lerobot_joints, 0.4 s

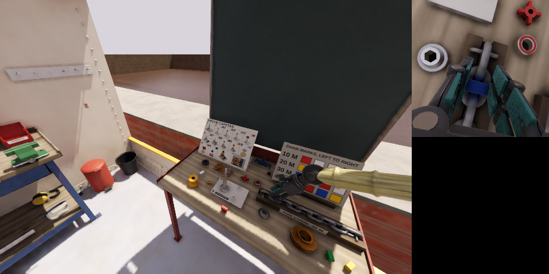R joints 116 55 43 114 -72 -36 -29, 693 -223 899, 15 43 -89, 95 -32 1, 33. Torso joints 674. Base. Camera 137 22 1545, 83 21 -52, 25 -97 0
{"j1.pos": 115.6, "j2.pos": 54.7, "j3.pos": 43.0, "j4.pos": 113.9, "j5.pos": -72.0, "j6.pos": -36.0, "j7.pos": -29.2, "grip.pos": 29, "t1.pos": 673.5, "forward.pos": 0.0, "left.pos": 0.0, "turn_left.pos": 0.0}

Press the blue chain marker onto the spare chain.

{"j1.pos": 115.6, "j2.pos": 54.6, "j3.pos": 42.9, "j4.pos": 114.0, "j5.pos": -72.1, "j6.pos": -35.9, "j7.pos": -29.1, "grip.pos": 46, "t1.pos": 673.9, "forward.pos": 0.0, "left.pos": 0.0, "turn_left.pos": 0.0}
